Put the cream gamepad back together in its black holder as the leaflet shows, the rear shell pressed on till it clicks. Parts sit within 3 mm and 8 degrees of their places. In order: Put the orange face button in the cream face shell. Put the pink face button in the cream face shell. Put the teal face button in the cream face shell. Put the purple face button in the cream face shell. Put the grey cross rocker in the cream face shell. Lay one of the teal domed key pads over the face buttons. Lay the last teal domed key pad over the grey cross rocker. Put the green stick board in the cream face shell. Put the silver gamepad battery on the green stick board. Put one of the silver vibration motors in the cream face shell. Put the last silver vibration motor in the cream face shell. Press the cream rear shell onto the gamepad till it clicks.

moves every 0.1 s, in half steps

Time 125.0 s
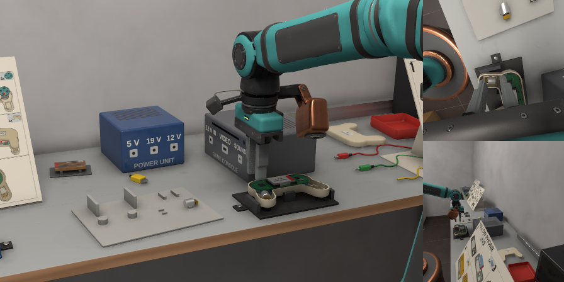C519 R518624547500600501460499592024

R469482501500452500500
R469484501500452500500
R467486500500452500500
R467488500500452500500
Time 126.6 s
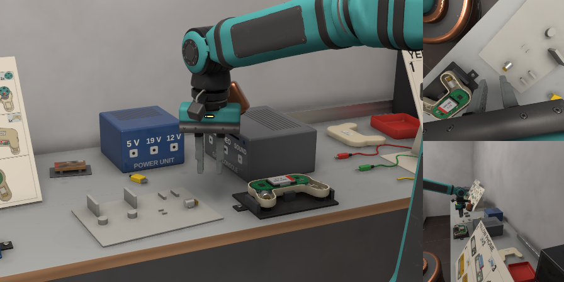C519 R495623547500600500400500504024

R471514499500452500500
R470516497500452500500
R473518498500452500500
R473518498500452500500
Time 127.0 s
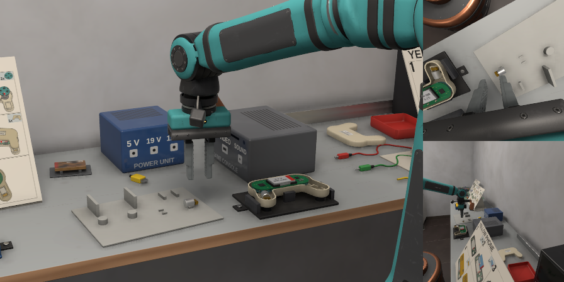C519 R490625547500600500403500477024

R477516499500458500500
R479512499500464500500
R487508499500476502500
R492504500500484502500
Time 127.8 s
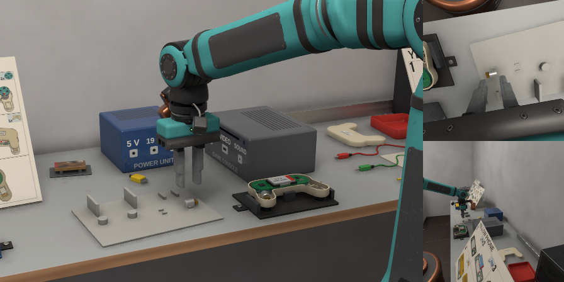C519 R486629547500600500412500453024

hold
R502506500502500501500
R501514498505500503500
R501524498507500504500
R501528498507500504500
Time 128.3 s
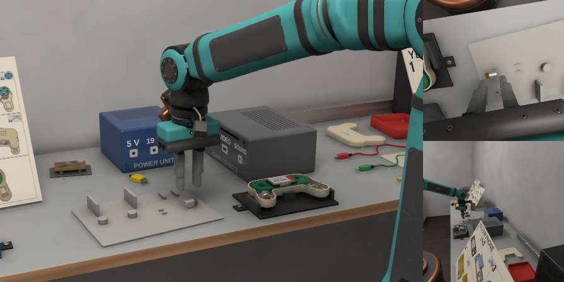C519 R486631547499600502412500453024

R501528498
R502522500
R502518500502500501500
R502514500
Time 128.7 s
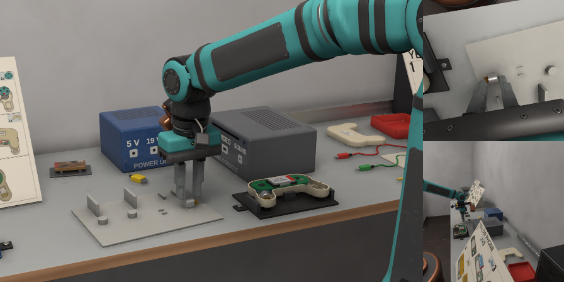C519 R486635547498600504412500453024

hold
R501504498
R501502498
hold
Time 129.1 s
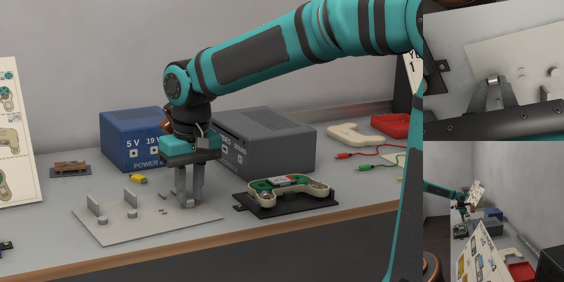C519 R486636547497600505412500453024

hold
R500498500500500500497
hold
R502498500500500500497
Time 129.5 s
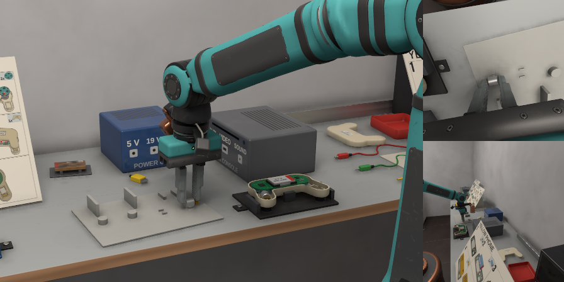C519 R486637547497600505412500453021

hold
R501498498500500500497
hold
hold
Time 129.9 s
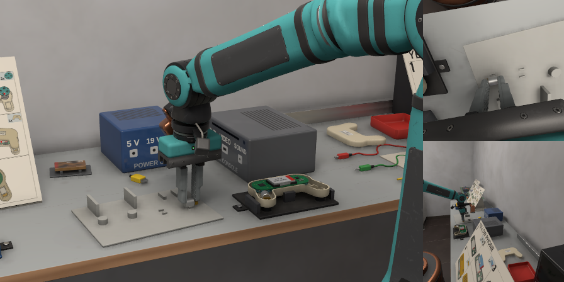C519 R486637547498600505412500453017

R502496500500500500496
R502494500500500500508
R502486500
R500480498
R500472498
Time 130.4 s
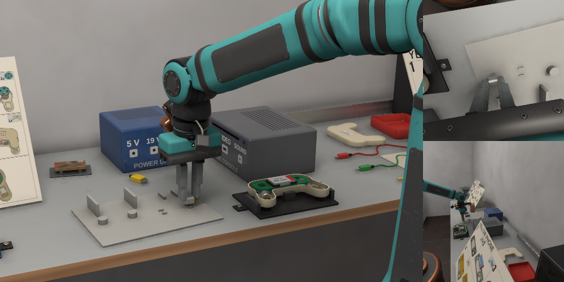C519 R486635547498600505412500453017

R501470498
R501474498
R502480500
hold
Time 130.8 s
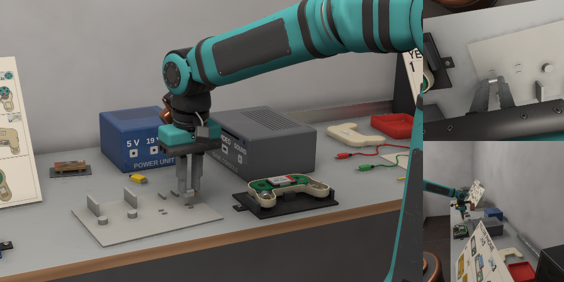C519 R486631547498600505412500453017

hold
R501496498
hold
hold
hold
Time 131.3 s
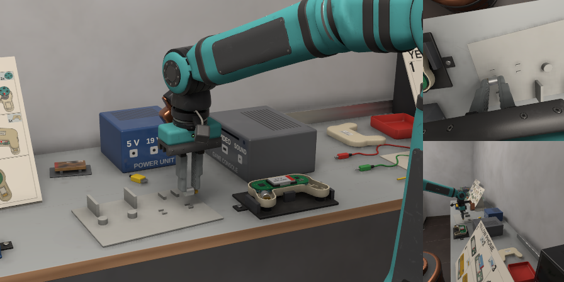C519 R486631547498600505412500453017

R508490500500506500500
R519482502500514500500
R534470506500524500500
R545462507500532500500
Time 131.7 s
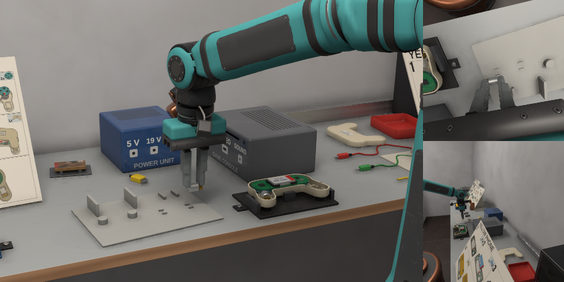C519 R489628548498600505408500460017

R556456511498538500500
R564454511498544499500
R573454511498546499500
R575456510498548499500
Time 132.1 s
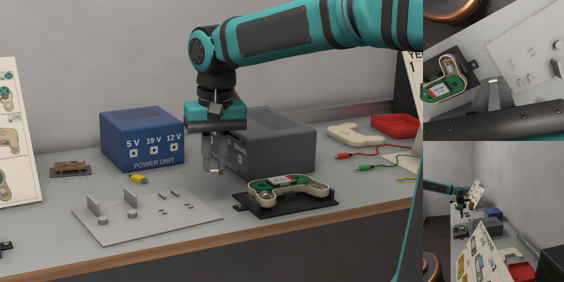C519 R500621550499600504401499484017

R579464511498548500500
R581470513498548500500
R583478512500548500500
R583484512500548498500
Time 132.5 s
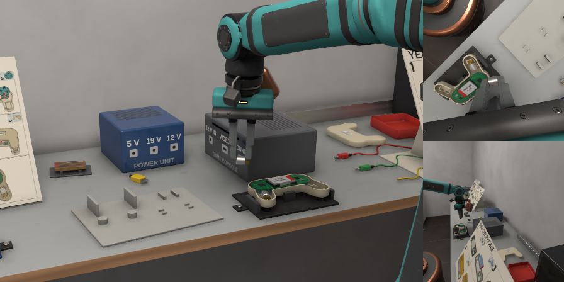C519 R513616552499600503401499511017

R585494512498548499500
R585500512498546499500
R585508512498548500500
R583514510500548500500
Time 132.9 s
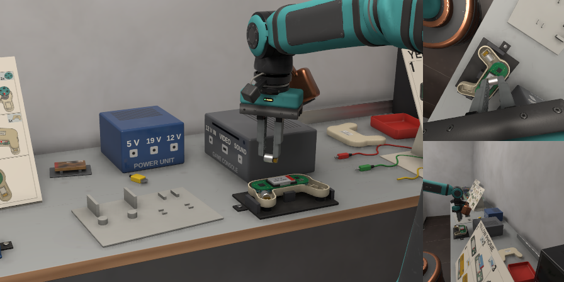C519 R526617554499600502407499538017

R581524511500548500500
R579530509500548500500
R575538510498548500500
R572542509498546500500
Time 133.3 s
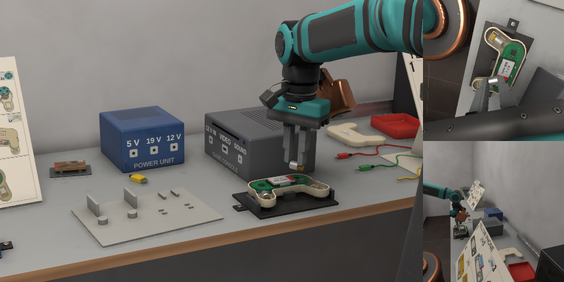C519 R538621556499600502419498559017

R562540509498542500500
R551534508500534500500
R536526503500526500500
R523518502500516500500
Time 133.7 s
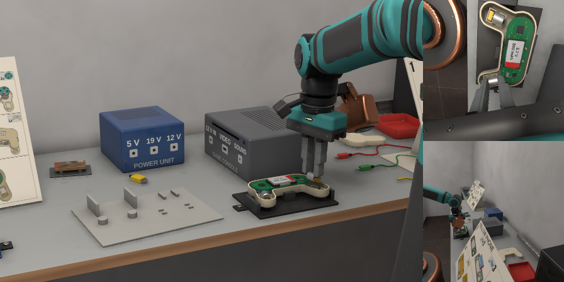C519 R547628557499600501434498575017

R513508501
R506502501500504500500
hold
R501498498
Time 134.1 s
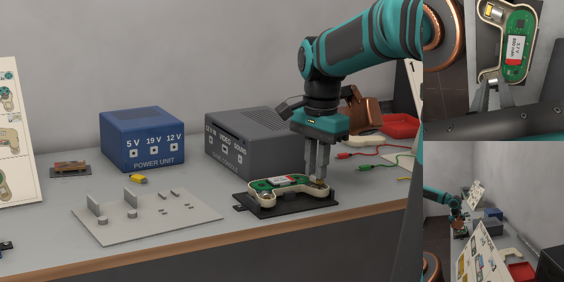C519 R548628558499600501437498577017

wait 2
R501500498
R501504498
R501508498
R500510498
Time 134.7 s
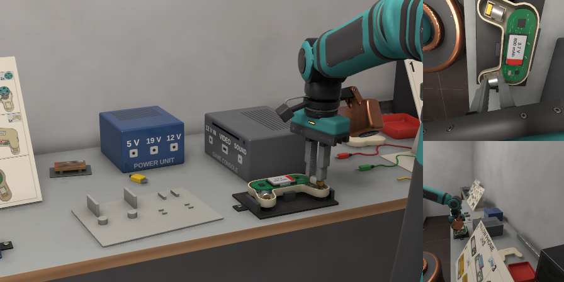C519 R549629558499600501437498577017

R500512498
R500512500
R502510500
R502508500
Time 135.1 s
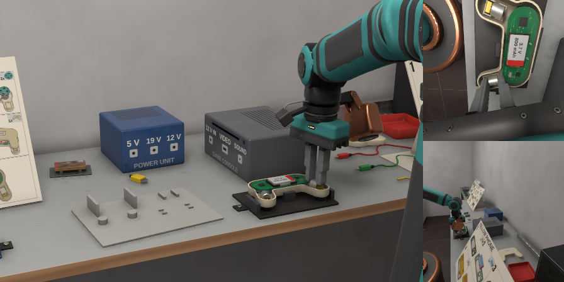C519 R549631558499600501436498577017

R500506498
R500504498
R500502498
hold
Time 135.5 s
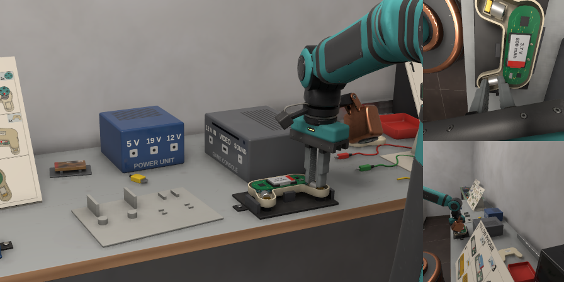C519 R549633558499600501436498577017

hold
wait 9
R501498498502500500510
R501498498502500500503
hold
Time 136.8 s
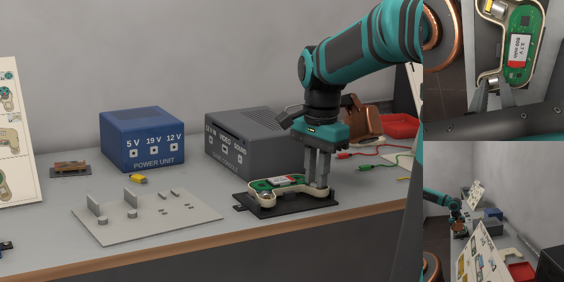C519 R549633558499600502436498577020

hold
R500494500
R500490500
R500482500
R500476498
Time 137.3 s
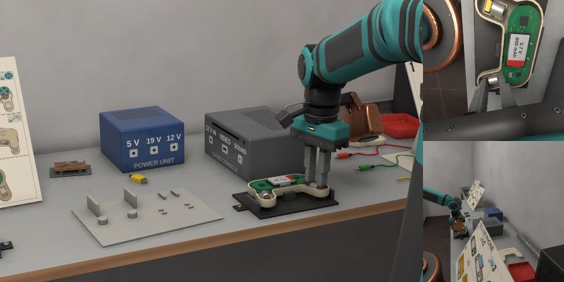C519 R549632558499600502436498577020

R500472498
R500476498
R501482498
hold
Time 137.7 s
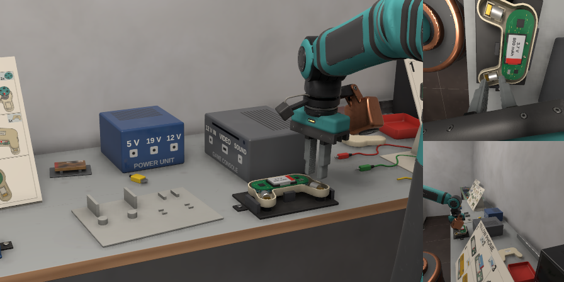C519 R549628558499600502436498577020

R501494498
R500496498
hold
hold
R500504500493500506500
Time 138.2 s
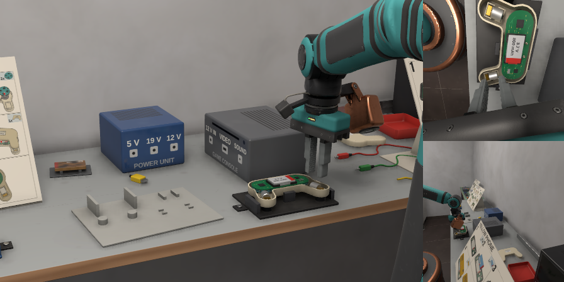C519 R549627558499600502436498577020

R500510500488500511500
R502516500483500515500
R500518500485498514500
R501516498488498511500
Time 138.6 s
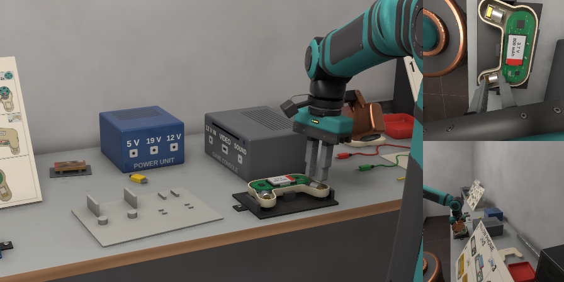C519 R549630558491599493436500577020

R500516498
R500512498497500503500
R500508498
R500504500
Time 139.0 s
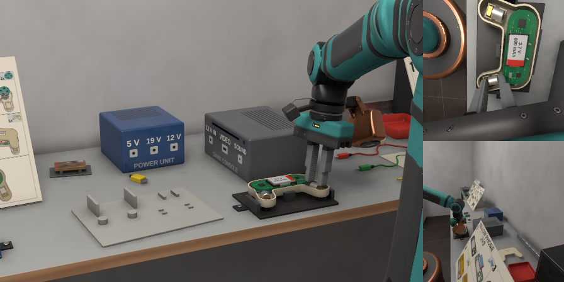C519 R549632558489599491436500577020

R501502498
hold
R501500498
hold
R500500498500500500497
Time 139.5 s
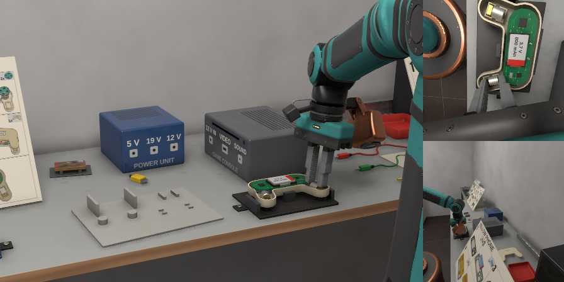C519 R549633558489599491436500577020

R500498498500500500496
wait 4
R500496500
hold
R500494498
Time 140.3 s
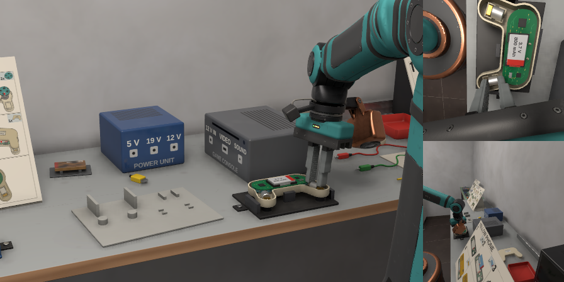C519 R549633558489599491436500577018

hold
hold
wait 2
R500496498502500500500
R500496498503500497500
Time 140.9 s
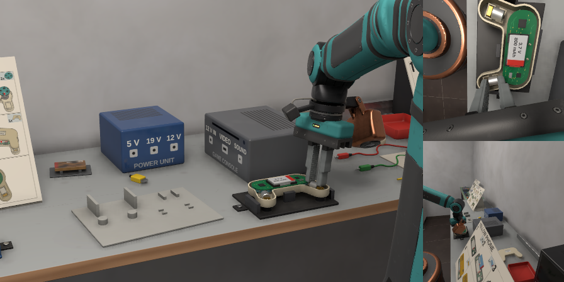C519 R549632558489599491436500577018

R500496498509500494500
R500498500510498489500
R500498498512498489500
R500498498512498489500
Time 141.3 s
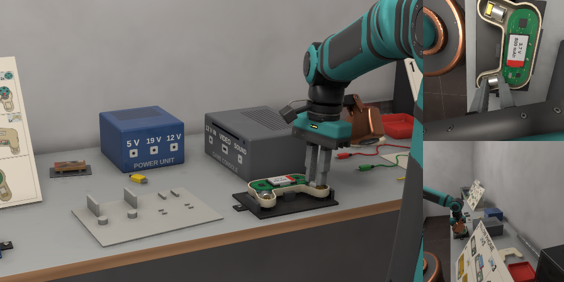C519 R549632558494600495435500576018

R500498498510498491500
R500498498508500492500
R500498498
R501498498503500497500
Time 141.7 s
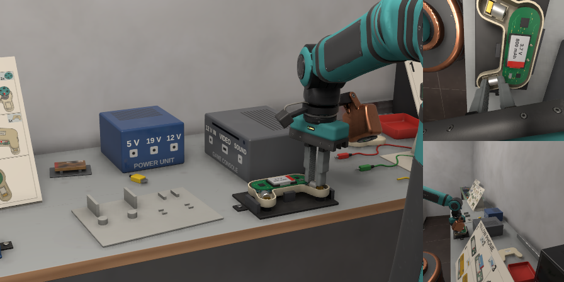C519 R548632558499600500435499576018

hold
hold
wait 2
R501500498
hold
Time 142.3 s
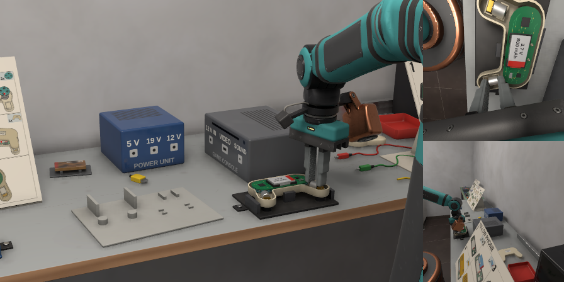C519 R549632558499600501435499576018

R501502498
hold
hold
hold
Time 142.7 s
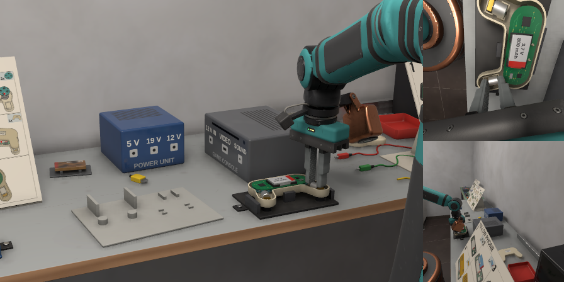C519 R549633558499600501435499576018

R500498500500502500503
hold
hold
hold
R500496498
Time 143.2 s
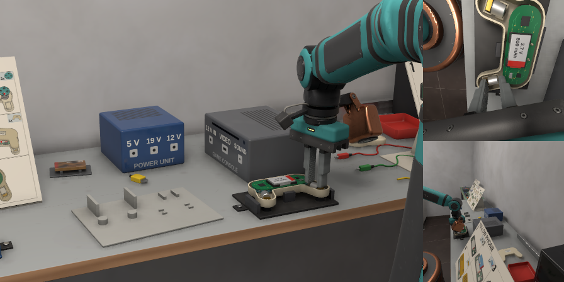C519 R549633558499600501436499577021

R500492498
R500486498
R501478498
R501472498
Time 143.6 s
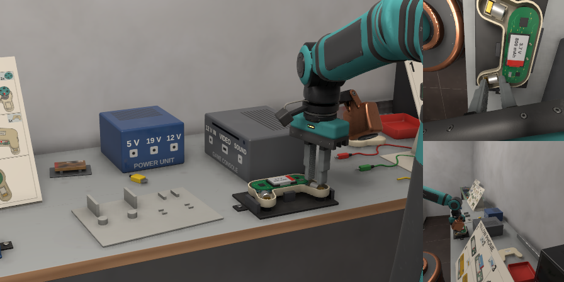C519 R549631558499600501436499577021

R501474498
R500478498
R500486498
hold
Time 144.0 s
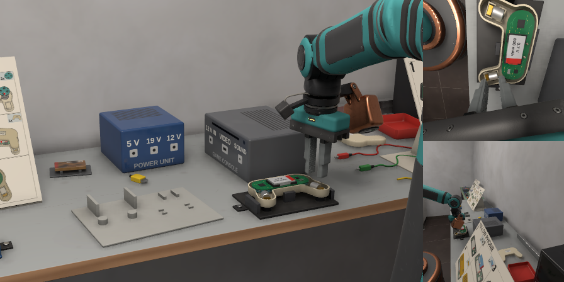C519 R549627558499600501436499577021

hold
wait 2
R509486510500494500540
R516474523500488500540
R529456544500478500540
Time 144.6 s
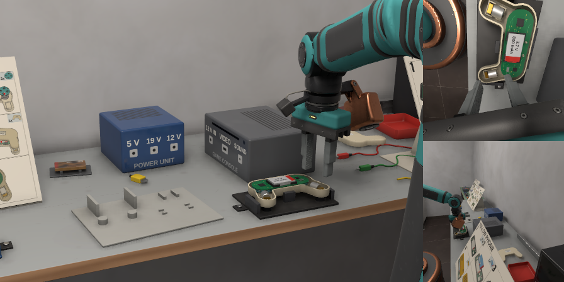C519 R549627558499600501435499576041

R539444558500472500520
R548432577500464500500
R555426589500460500500
R556428602500456498500
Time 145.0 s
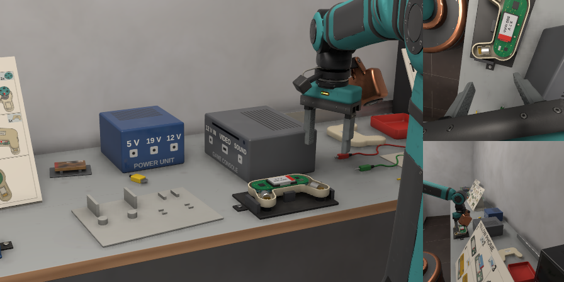C519 R557616571499600501421499562072

R556436608500456498500
R552454617500456498500
R549470622500456500500
R546490627502456500500
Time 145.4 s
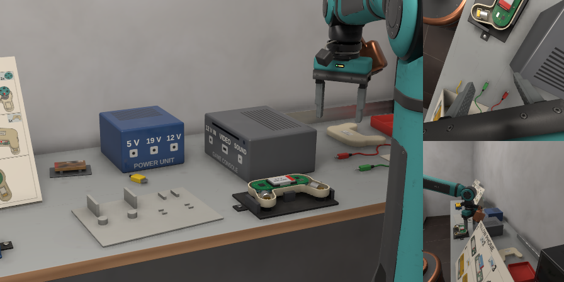C519 R565607589499600500408499540072

R542506630502456500500
R540520628502456500500
R536532627500456500500
R535540625500456500500
